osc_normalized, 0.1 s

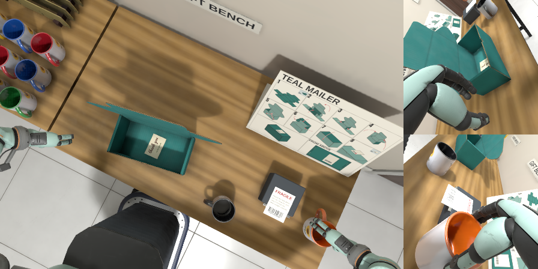R 389 -602 158, 0 0 -100, 49 87 0, 76, tips 13 -5 105, 18 85 106, 3 83 106. L 417 264 208, 12 5 -99, -35 94 1, 35, tips 12 -15 105, 17 -63 106, 4 -62 105. Base. Camera 478 -181 1090, 10 4 -99, 31 -95 -1

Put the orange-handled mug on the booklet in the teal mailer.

[0.077, 0.075, 0.082, -0.001, -0.006, -0.031, -0.50, 0.000, 0.000, 0.000, 0.000, 0.000, 0.000, 0.000, 0.000, 0.000, -0.001, 0.002, 0.000, 0.000, 0.000, 0.000, 0.14, 0.000, 0.000, 0.000, 0.000, 0.000, 0.000, 0.000, 0.000, 0.000, 0.000, 0.000, 0.000]
